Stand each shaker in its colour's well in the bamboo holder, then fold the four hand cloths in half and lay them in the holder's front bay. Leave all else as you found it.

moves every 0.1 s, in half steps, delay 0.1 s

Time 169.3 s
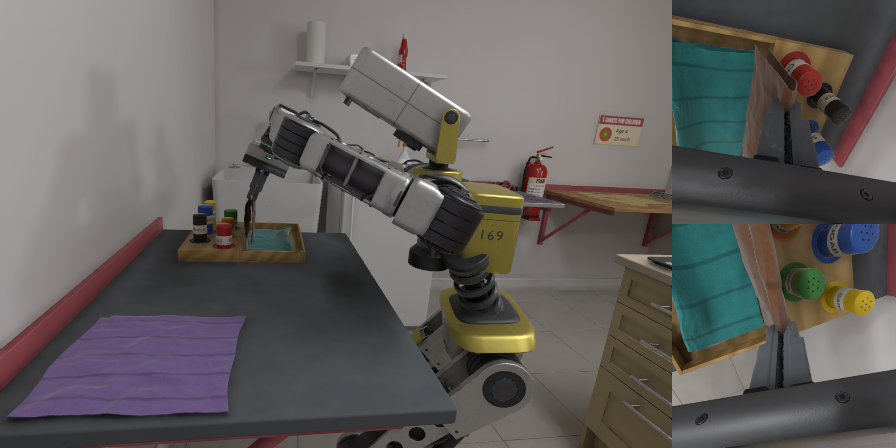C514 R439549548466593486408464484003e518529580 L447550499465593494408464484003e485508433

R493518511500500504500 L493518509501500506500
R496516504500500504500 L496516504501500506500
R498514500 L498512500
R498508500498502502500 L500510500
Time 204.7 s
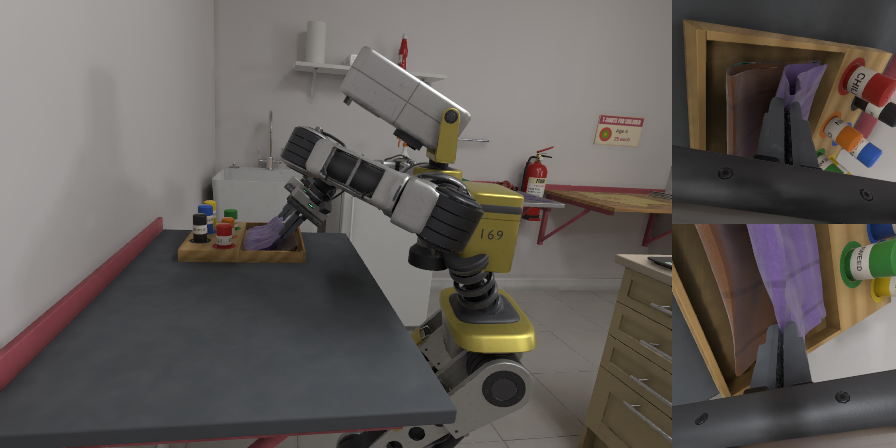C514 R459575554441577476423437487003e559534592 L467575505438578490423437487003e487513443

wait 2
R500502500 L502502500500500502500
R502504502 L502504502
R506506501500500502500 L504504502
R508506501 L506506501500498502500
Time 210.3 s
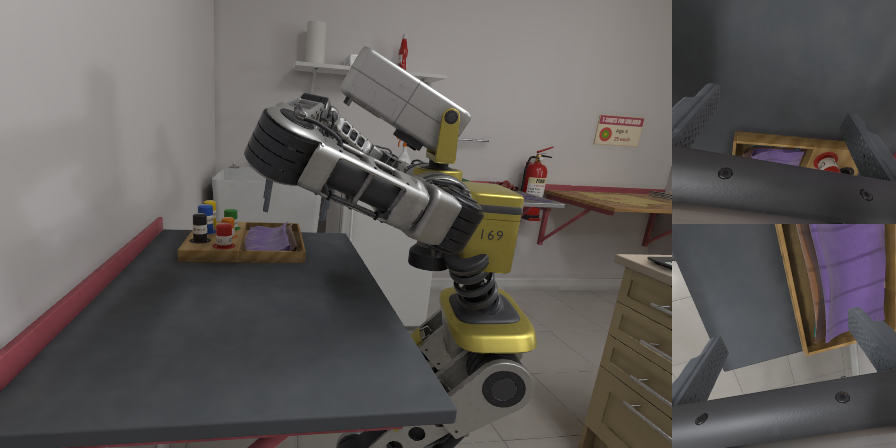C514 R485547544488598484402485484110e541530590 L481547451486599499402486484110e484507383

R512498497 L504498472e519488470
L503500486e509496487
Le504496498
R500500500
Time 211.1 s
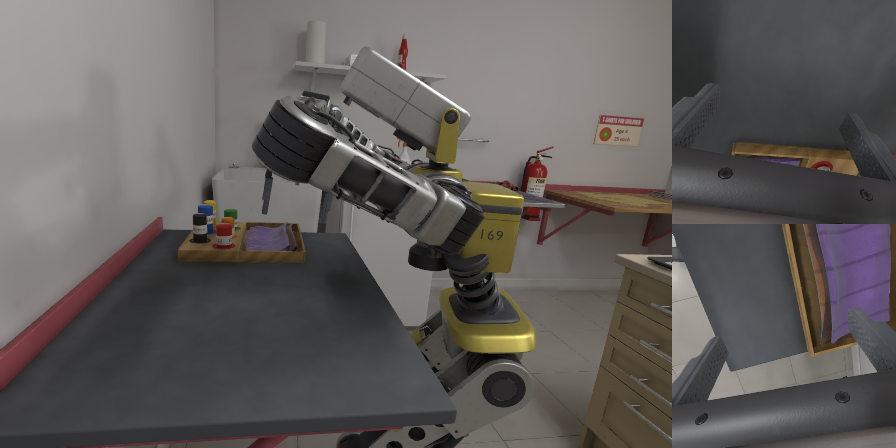C514 R487547543488598484402486484110e542530590 L482547446486599498402486484110e488505375

hold
hold
hold
hold
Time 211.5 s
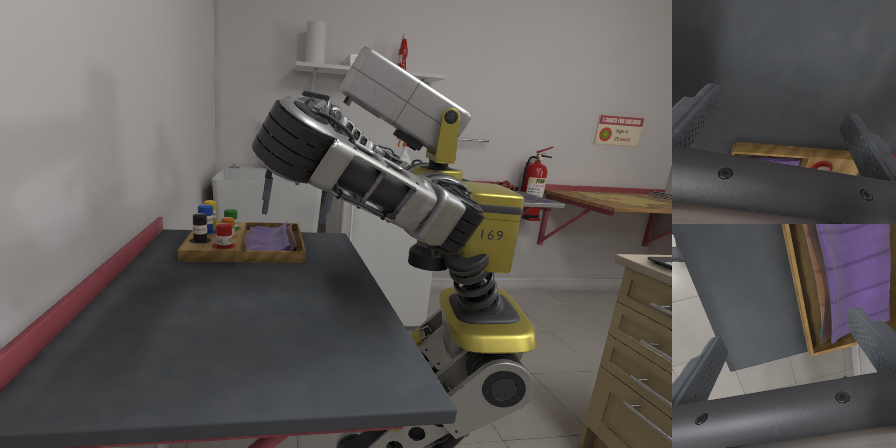C514 R487547543488598484402486484110e542530590 L482547446486599498402486484110e488505375

hold
hold
hold
hold
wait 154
done
